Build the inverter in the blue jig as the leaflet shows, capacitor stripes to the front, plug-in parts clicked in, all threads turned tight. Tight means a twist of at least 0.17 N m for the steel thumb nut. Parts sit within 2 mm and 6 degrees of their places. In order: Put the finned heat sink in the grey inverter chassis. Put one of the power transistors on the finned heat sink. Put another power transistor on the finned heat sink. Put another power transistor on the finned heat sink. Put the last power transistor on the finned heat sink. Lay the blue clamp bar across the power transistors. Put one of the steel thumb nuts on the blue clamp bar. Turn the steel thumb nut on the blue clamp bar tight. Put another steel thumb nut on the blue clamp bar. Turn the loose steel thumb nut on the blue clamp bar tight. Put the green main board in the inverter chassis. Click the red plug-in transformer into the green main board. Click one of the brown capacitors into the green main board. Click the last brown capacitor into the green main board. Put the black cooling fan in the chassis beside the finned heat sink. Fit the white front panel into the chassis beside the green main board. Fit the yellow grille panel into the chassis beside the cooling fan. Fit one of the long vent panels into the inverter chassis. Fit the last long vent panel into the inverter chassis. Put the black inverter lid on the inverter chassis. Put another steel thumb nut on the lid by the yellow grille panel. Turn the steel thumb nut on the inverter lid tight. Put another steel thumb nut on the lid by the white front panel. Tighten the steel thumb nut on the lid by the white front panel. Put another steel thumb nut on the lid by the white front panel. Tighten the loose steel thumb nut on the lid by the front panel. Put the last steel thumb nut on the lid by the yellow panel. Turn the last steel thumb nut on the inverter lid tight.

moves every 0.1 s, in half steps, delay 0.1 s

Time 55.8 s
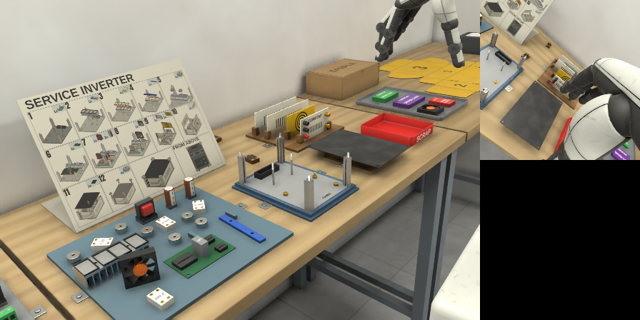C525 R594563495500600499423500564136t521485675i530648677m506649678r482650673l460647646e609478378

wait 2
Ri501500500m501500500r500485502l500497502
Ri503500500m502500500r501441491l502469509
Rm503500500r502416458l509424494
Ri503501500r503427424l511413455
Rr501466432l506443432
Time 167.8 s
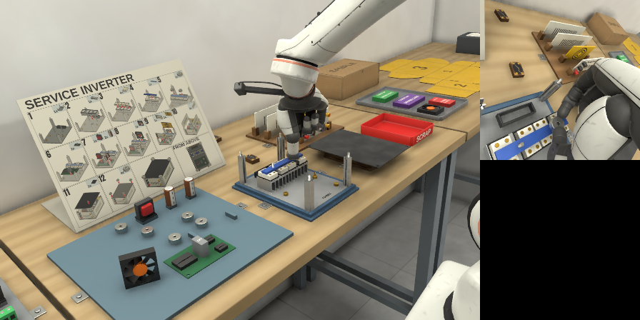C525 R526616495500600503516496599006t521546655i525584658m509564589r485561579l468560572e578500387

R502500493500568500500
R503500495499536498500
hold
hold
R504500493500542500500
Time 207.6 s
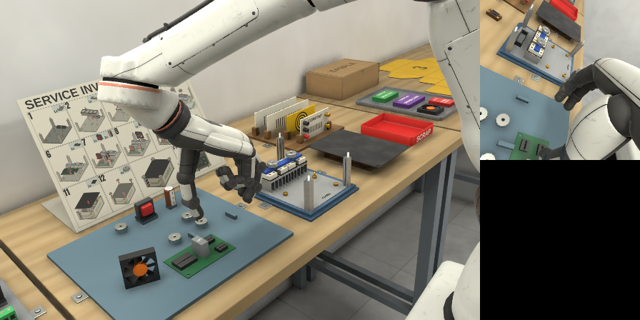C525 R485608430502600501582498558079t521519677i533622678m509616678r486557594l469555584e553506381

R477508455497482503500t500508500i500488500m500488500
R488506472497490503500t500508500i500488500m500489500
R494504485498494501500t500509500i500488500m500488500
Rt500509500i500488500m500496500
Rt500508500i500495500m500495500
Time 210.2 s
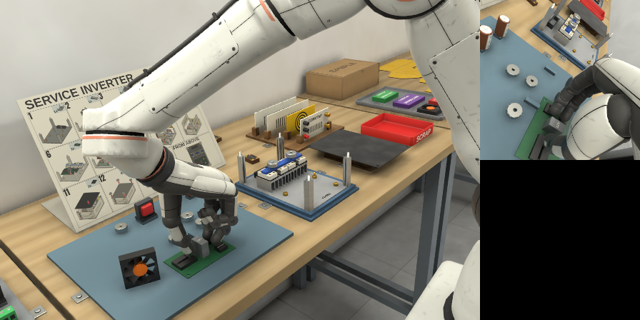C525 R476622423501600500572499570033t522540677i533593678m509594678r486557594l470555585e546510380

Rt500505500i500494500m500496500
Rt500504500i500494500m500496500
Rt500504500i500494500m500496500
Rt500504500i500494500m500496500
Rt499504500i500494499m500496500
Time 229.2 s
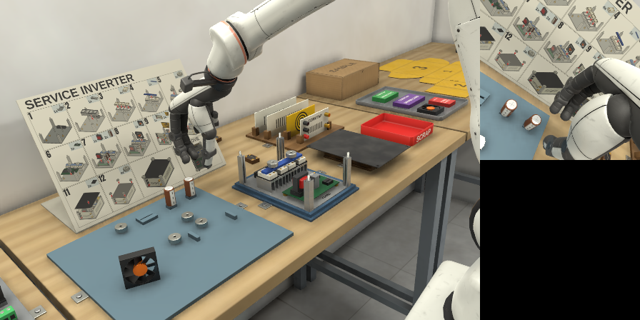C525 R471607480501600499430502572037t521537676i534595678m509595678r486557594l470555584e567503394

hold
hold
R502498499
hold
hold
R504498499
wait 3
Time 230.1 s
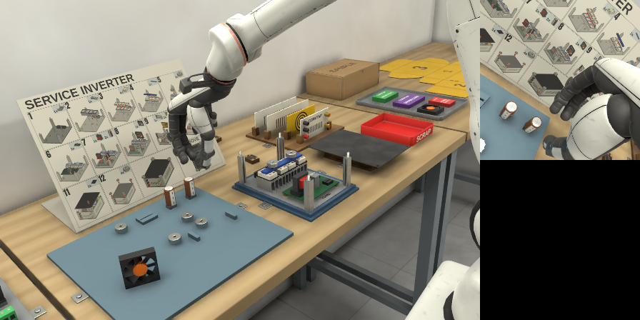C525 R471607480500600499430501572037t521537676i534595678m509595678r486557594l470555584e567504394

R487518491
R473538485
R475548484
R485540492
R496530495
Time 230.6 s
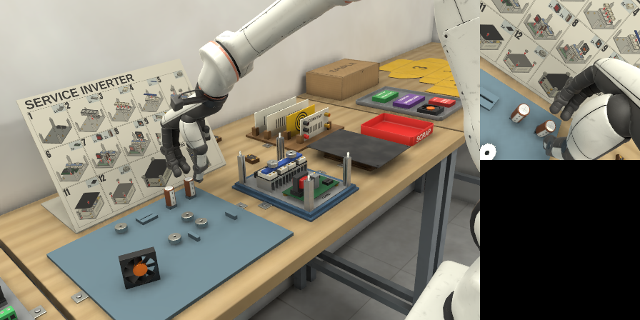C525 R466615478501600499430501572037t521537676i534595678m509595678r486557594l470555584e563505396

R501518498
R502506499
hold
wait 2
Rt500504500i500495500m500495500
hold
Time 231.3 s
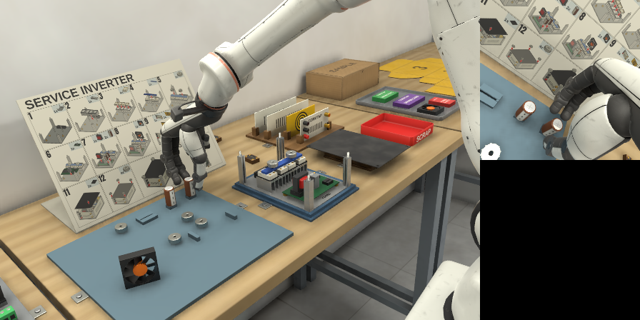C525 R466619478501600499430501572036t521537676i534595678m509595678r486557594l470555584e561506397

Rt500504500i500494500
Rt500504500i500494500m500495500
Ri500494500
Rt500503500i500494500m500495500
Rt500504500i500494500m500495500
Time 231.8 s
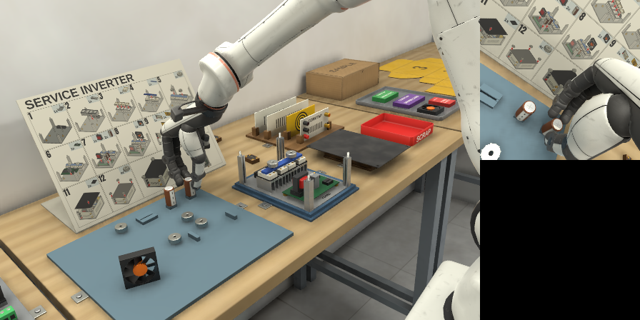C525 R466619478501600499430501572021t522544676i534585678m509587678r486557594l470555584e561506397

Ri500494500m500495500
Rt500501500i500494499m500495500
Rt500499500i500499499m500495500
Rm500495500
Rm500495500
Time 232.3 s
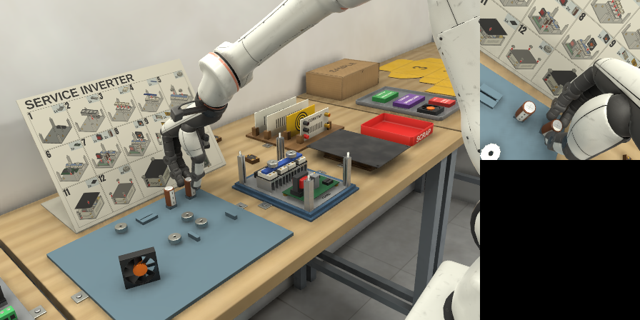C525 R466619478501600499430501572015t521544677i534581678m509580678r486557594l470555584e561506397

Rt501509498i499495499m500498499r500501499
Rt502521494i498490497m500494496r500501496l500501497
Rt502523493i498490497m500493495r500500496l501501496
Rt502522493i497489496m499491495r500500496
R504486499t502523493i497488496m499490495r499500496l501501496
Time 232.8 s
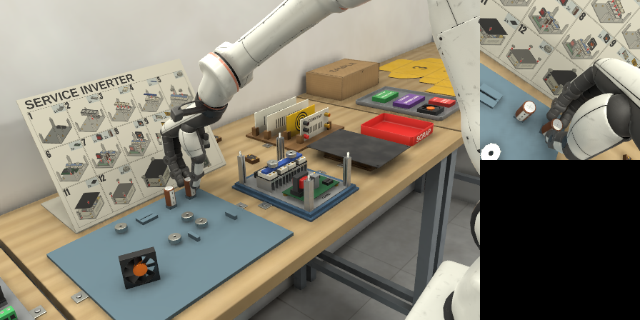C525 R466619478501600499430501572012t522547676i534580678m509579678r486557590l470556581e561506397

R504464499r499500496
R523446500t502524492i497487495m499489494r500501496l500501497
R554444499i497486495r500501496l500501497
R585450498502500501500t502522493i497487495m500490495r500501496l500501497
R606460499t502523492i497486495m500489495r500501496l500501497
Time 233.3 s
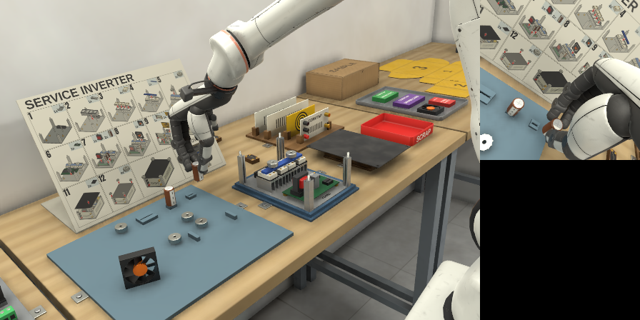C525 R473608478500600500430500572011t521547676i534580678m508579677r486558584l470558576e567503393

R620468497501500502500t502527491i497485494m500488494r500501497l500501497
R624476498t503530489i497483493m499486493r499502497l500501497
R624482498500500500500t503531489
R624486498t503531488i496483493r499502499
R626494497499498498500r500502499
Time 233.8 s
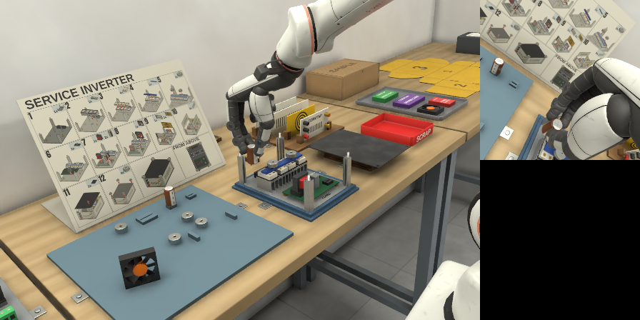C525 R505601477497600502430496572011t521547676i535579678m509579677r486560580l469559572e586498378

R624500498499498498500
R622510498500500500500
R618522499
R598536499499500498500
R562546499
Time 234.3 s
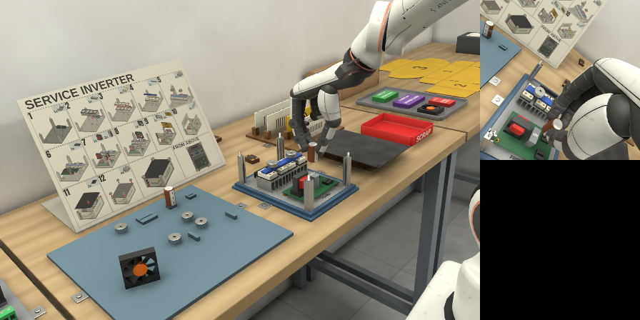C525 R537603477494600503430494571011t521548676i534580678m509579677r486561579l469559572e592498364

R535546498
R515534500
R504518501t502527491i497484494m499487494
R500506500501500498500t501520493i497487495m499490495
hold
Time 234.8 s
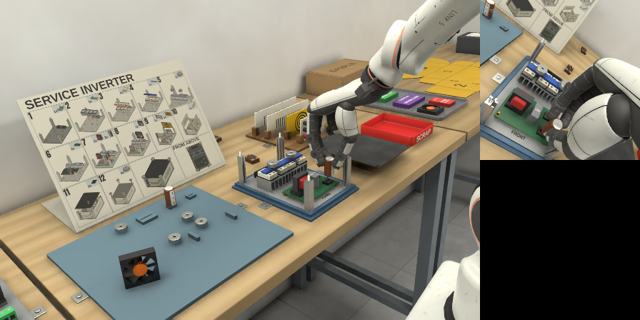C525 R544612477495600503430495571011t521548676i534580678m508579678r486561579l469559572e590498367

Rm500490495
hold
hold
hold
R498500501
hold
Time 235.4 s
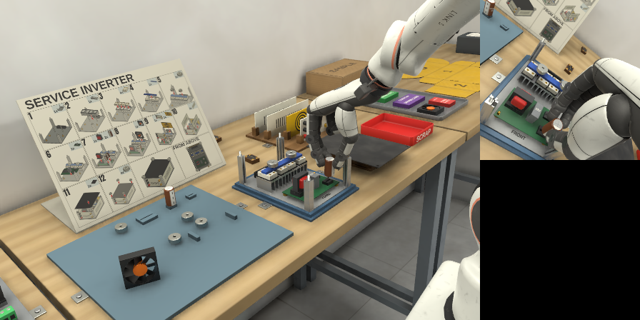C525 R544612476496600503430495571011t521547676i534580678m509579677r486561579l469559572e590498366

hold
hold
R497500503493502498500
R493502506489504497500
R495502506491502496500
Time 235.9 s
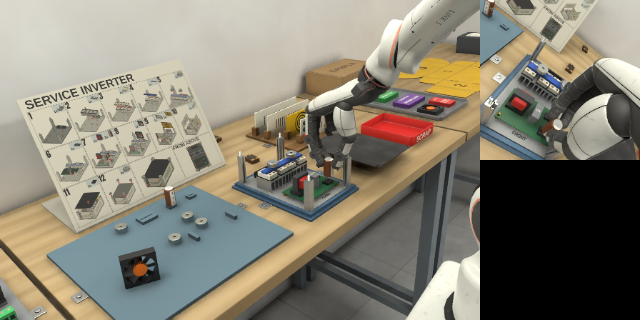C525 R543612477497600500430498572011t521547676i534580678m509579677r486561579l469559572e590498368

R501502502
R502504499
R501510498
R499516498
R500518500
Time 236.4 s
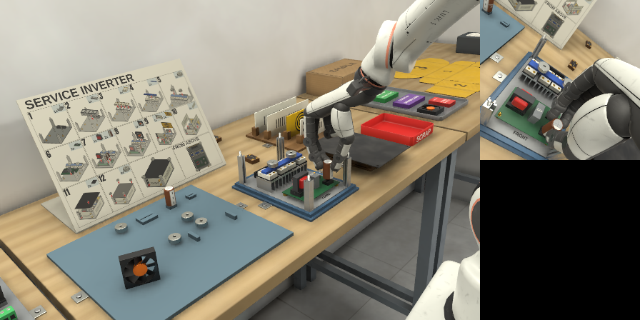C525 R543614477498600497431501572011t521547676i534580678m509579677r486561579l469559572e590498371

R500522500t502524493i497485495m499489495
R501528498t503528491i497484494m499488494
R501532498t503531489i497482493m499486493
R499534498t504533488i497485494
R499534498
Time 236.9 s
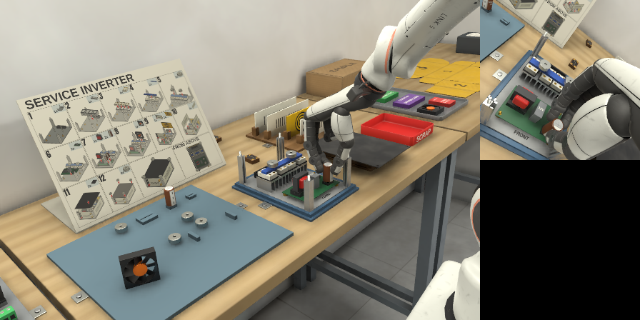C525 R543616477498600497431500572010t521546676i534578677m508577676r486561579l469559572e589498373

R499532498
R499522498
R499512498
R499506498
R499500498
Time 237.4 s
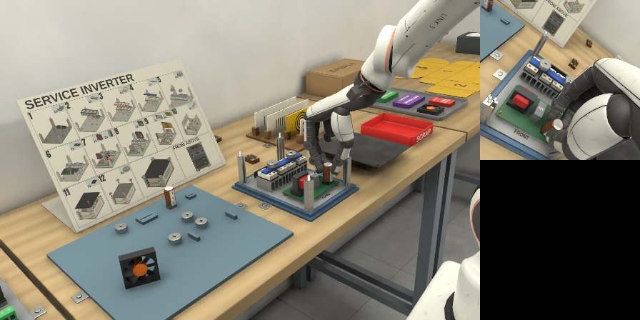C525 R543615477498600497431501572010t521547676i534579678m508578677r486561579l469559572e589498372

hold
R500500500
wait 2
Rt502516495i498492497m500493497
Rt501500500i500499500m500499500
Rt500499500i500501500m500501500
Rt500499500i500502500m500502500
Rt500499500i500502500m500503500
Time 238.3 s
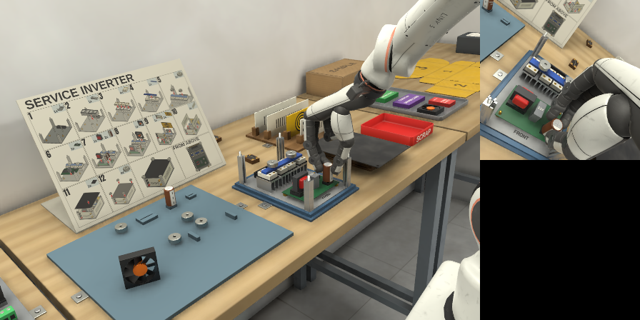C525 R543615477498600497431501572013t521545676i535580678m508579678r486561579l469559572e589498372

Rt500498500i500503500m500503500
Rt500493500i500511500m500511500r500498505l501498504
Rt500494500i499510499m500510500l500498504
Rt500497500i499507499r500497510l501497508
Rt500502500i499501500r500499506l500499505
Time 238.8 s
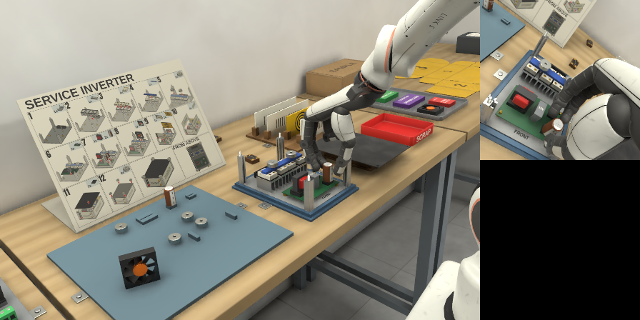C525 R543615477498600497431501572031t521539676i534591678m508590677r486559584l469557576e589498372

R500486500500502500500r500500505
R498462499r500500503l501500502
R480454495500506500500r500500503l501500502
R450466492500514500500r500500503l501500502
R433484490500518500500r500499502l500500503
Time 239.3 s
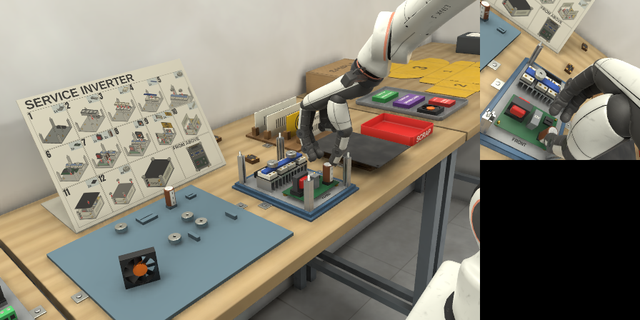C525 R540608477498600497434501575029t521541676i534591678m508591677r486558591l470556582e590498368

R431490491502518499500r500499502
R435492492502516499500
R435494490500518500500l501499501
R437496489501518502500
R435496492501518502500
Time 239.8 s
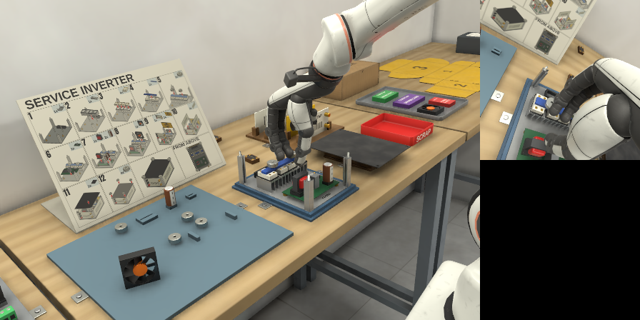C525 R521607474500600497447502585029t521541676i534591678m508591677r486557594l470556584e591498369

R433496490501518502500
R433498490502518499500
R424496489502522499500
R413498488501524502500
R402498486500526500500
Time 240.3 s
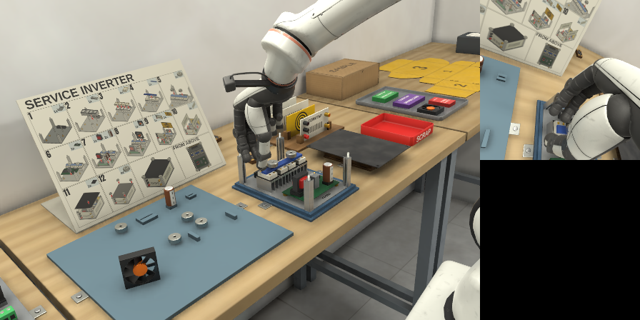C525 R502606472500600499465501594029t521541676i534591678m508591677r486557594l470555585e586498376

R391500483500530500500
R387500485500530500500
R389502484502530499500
R401502487502526499500
R424504489501520502500
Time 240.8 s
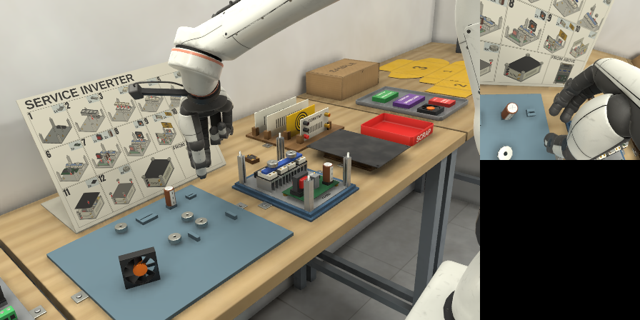C525 R472606468501600500492500600029t521541676i534591678m508591677r486557594l470555585e565502387

R450504494499514502500
R474502495
R487500498501502502500
hold
hold
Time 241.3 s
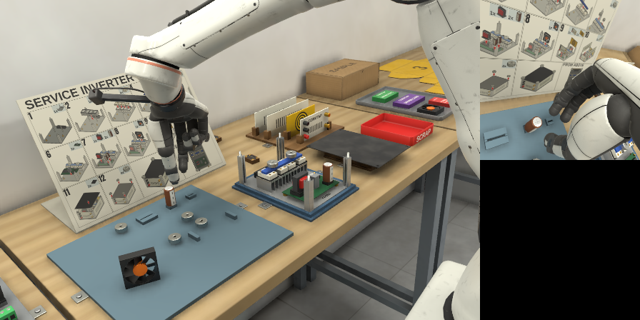C525 R461607466501600500502500600029t521541676i534591678m508591677r486557594l470555585e553507390

hold
hold
hold
R504498501
R506498500
hold
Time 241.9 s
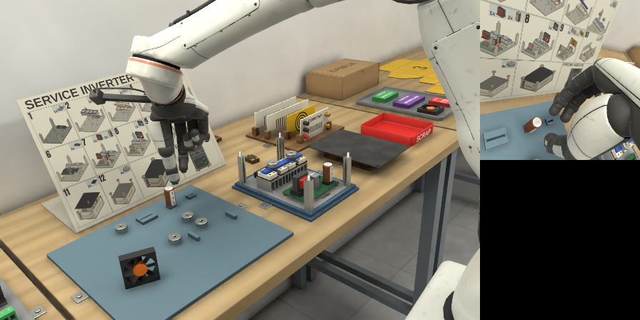C525 R461607466500600500501500600029t521541676i534591678m508591677r486557594l470555585e553507390

hold
hold
R485518506t500497500i500504500m501504500
R472538512
R476548509
R485542504
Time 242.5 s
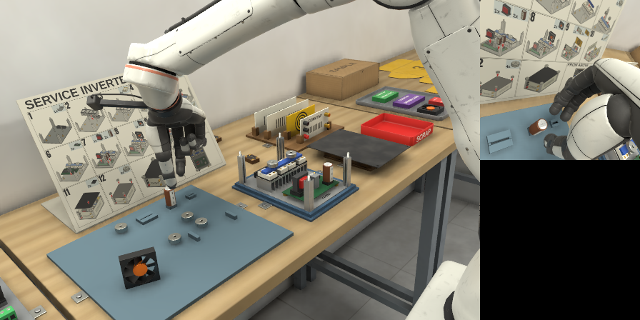C525 R458611468501600500501500600034t521539676i534594678m509594677r486557594l470555585e550510392

R494530502
R500516500
R504506499
hold
R502498501
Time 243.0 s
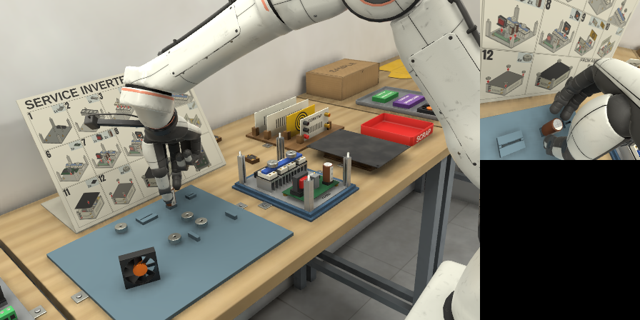C525 R456619468501600500501500600036t521538676i534595678m509595677r486557594l470555585e546512394

hold
Rt500502500i500497500m500498500
Rt500505500i500495500m500496500
hold
Rt500504500i500495500m500496500
Rt500503500i500495500m500496500
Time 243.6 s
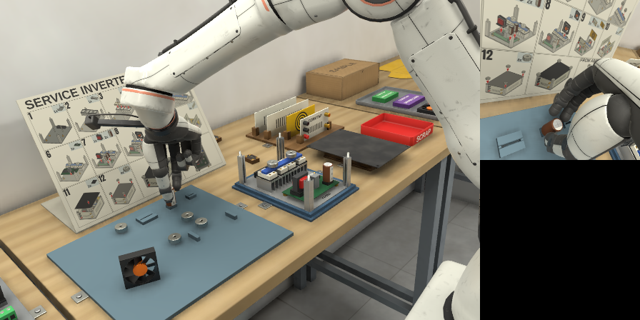C525 R456619469500600500501500600027t521543676i534590678m509592677r486557594l470555585e546512394

Rt500503500i500495500m500496500
Rt500503500i500495500m500496500
Rt500503500i500495500m500496500
Rt500503500i500495500m500496500
Rt500499500i500499500m500496500
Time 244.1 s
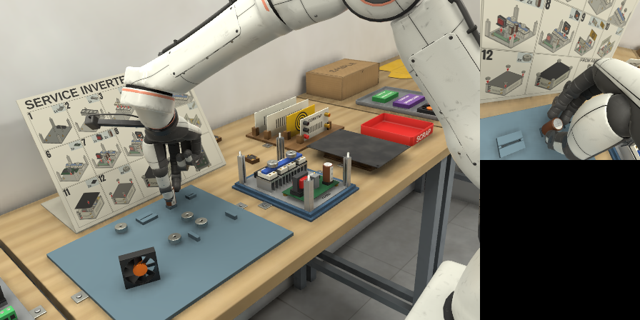C525 R456619468500600500501500600017t521546677i534583678m509586678r486557594l470555585e546512394

Rm500496500
Rm500496500
Rm500495500
Rt500501500i500499500m499500500
Rt501513497i499494498m499496498r500500498l500500498
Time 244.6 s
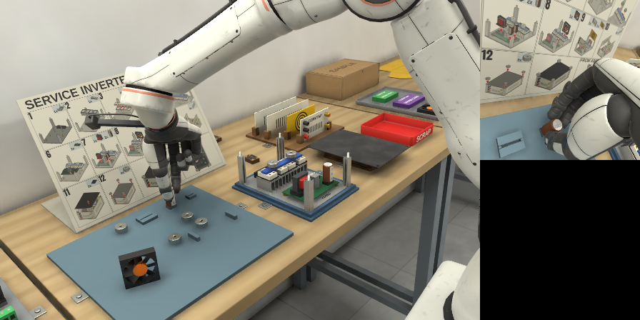C525 R456619469500600500501500600016t521544677i534583678m509580678r486557594l470555585e546512394

Rt502521494i498490497m499493496r500500496l501500496
R502494499t502521494i498490496m500492496r500500496
R504476501t502522493i498488496m500490495r500500496l501501496
R513458501t502521493r500500496l501501496
R539454505t502522493m499489495r500500496
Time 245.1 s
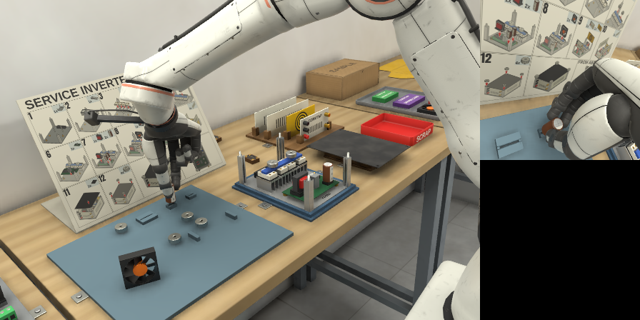C525 R456616469500600500501500600012t521548676i534581678m509580677r486557589l470556580e547512393

R570460511i497488496r500501496l500501497
R592462517502500499500r500501496l500501497
R607462517t503525492i497486495m499488495r499501496l500501497
R609466518502500499500t503528490i497485494m499487494r499501496l500501497
R611470518t504531488i497483493m499485493
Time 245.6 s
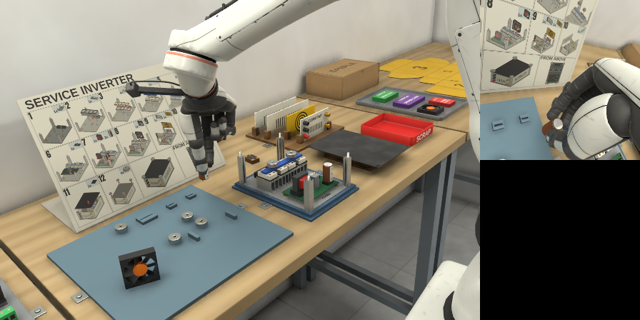C525 R478605472500600501501499600011t521548676i534581678m508580677r486558583l470558575e563503388

R613474517501502498500r500502498l500501498
R614478519503502497500l500501499
R614482519504500499500r500502499
R614488519
R614496519i495483493r499502499
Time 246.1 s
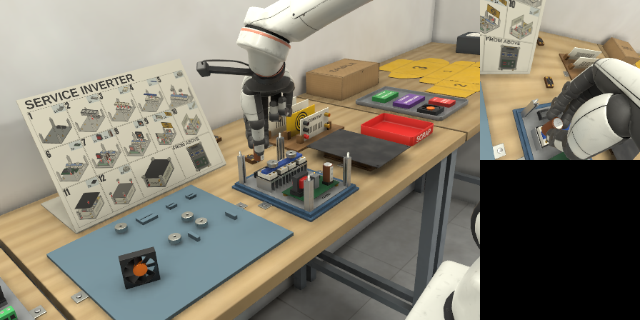C525 R509599478499600503501497600010t521549676i535580678m508579677r486560580l469559573e583498378

R611506518503500497500
R601522517
R585536513
R555544509501502498500
R528546504
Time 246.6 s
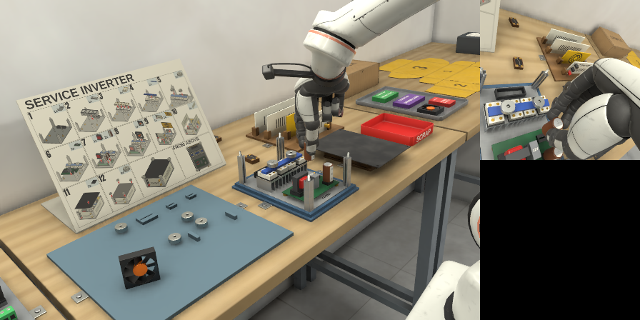C525 R536605482499600504501496600010t521549676i534581678m508579677r485561580l469559572e592498368

R509536502
R502522499502500499500t503527490i497483494m500488494
R498508501t503522493i497486495m500490496r500501499l500500499
Rt502520493i497487495m500491496
Rr500500499
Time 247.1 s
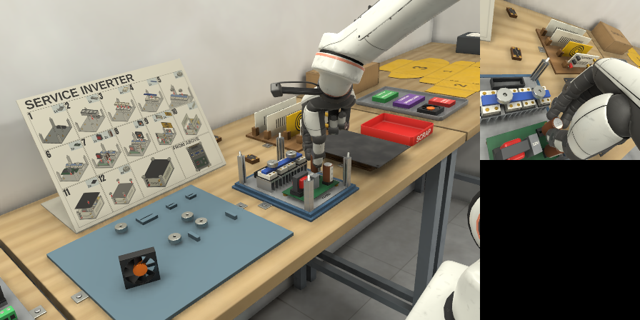C525 R538612483500600505501495600010t521549676i534581678m508579677r486561579l469559572e591498370

Rl501500500
hold
hold
R499500498
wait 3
R499500502498506501500
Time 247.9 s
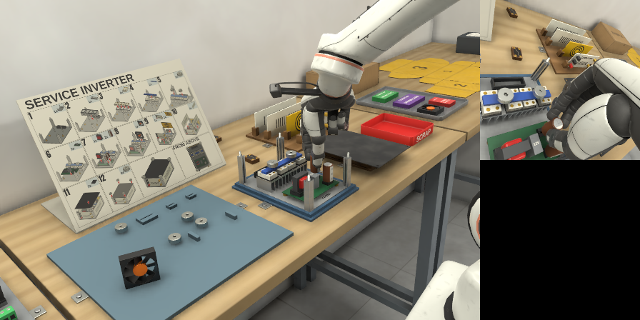C525 R537612483500600506501494600010t521548676i534581678m508579677r486561579l469559572e591498370

R500500506496510499500
R499500504t503523493i497486495m500490495
R501502502t503521493m500491495
R502508499i497487495
R502512499
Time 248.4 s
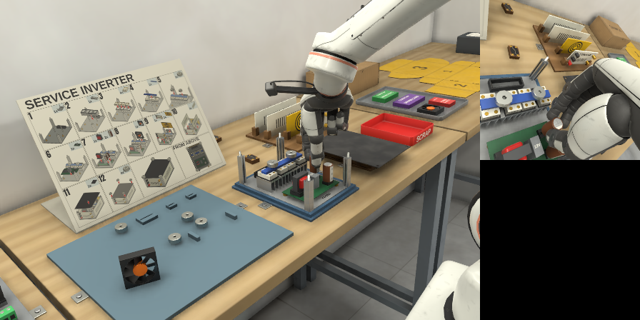C525 R537613483501600504506496600011t521548676i534581678m509579677r486561579l469559572e589498372

R500516500
R500518500
R501524498t503525492i497485495m499490496
R501530498t503528490i496484493m499489495
R501534498t504532488i496484494m499487494
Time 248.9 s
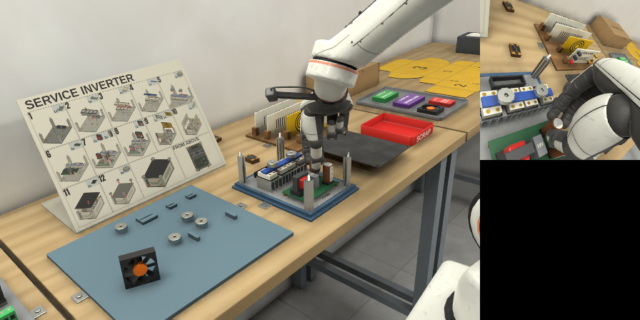C525 R537615483500600504505496600010t521548676i534581678m508579677r486561579l469559572e588498374

R501534498
hold
hold
R502524499
R502514499
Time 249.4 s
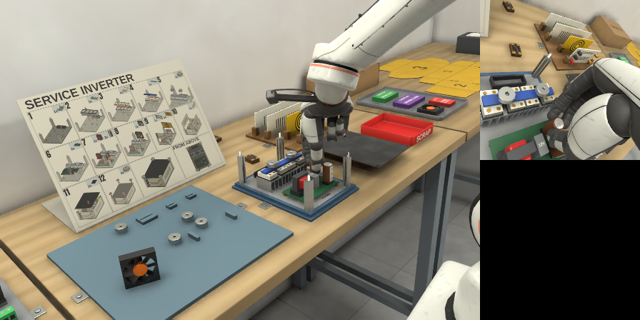C525 R537616483500600505505495600010t520549676i533581678m508579676r486561579l469559572e588498374

R502506499
R502502499
R502500499
hold
hold
Rt502516495i498491497m500493497
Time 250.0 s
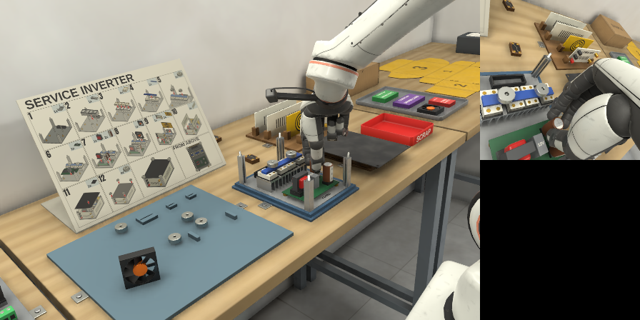C525 R537616483501600504505496600010t520549676i534581678m508579677r486561579l469559572e588498374

Rt499500500i500499500m500499500
Rt500499500i500501500m500501500
Rt500499500i500502500m500502500
Rt500499500i500502500m500503500
Rt500498500i500503500m500503500
Rt500493500i499509499m500510500r500498505l501498505
Rt501493500i499509499m501511500l500498504
Rt501495501i500505500m501507501r500497510l501497508
Rr500499506l501499505
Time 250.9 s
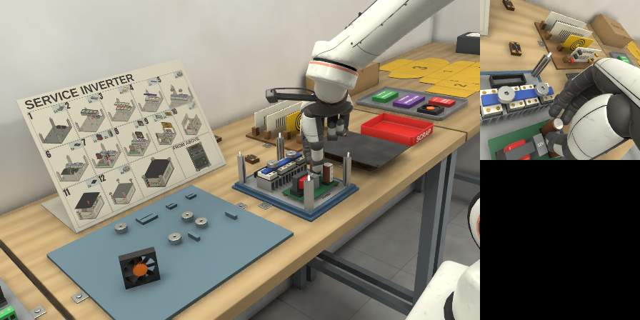C525 R537616483501600504505496600026t520543676i533591678m508589677r486559583l469557575e588498374

R499488496t502497501r500500505
R496466495r500500503l501500502
R482452480500498500500r500500503l500500502
R459458458500494500500t500501500r500500503l500500502
R436468437500490500500t500502500r500499502l500500503
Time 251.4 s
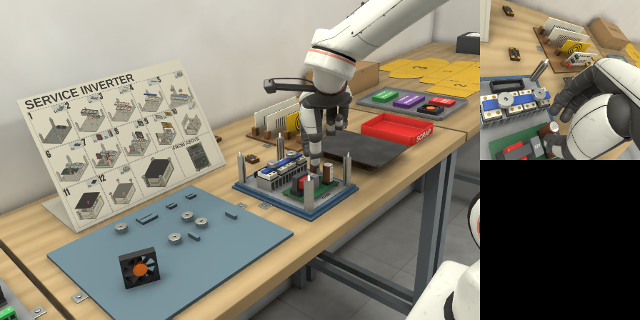C525 R536610481500600504505496600031t522539677i534591678m509591678r486558591l470556581e591498370

R422478425500488500500r500499502
R415484416500486500500
R415490414498486501500
R415492414496486501500
R413494415496486501500
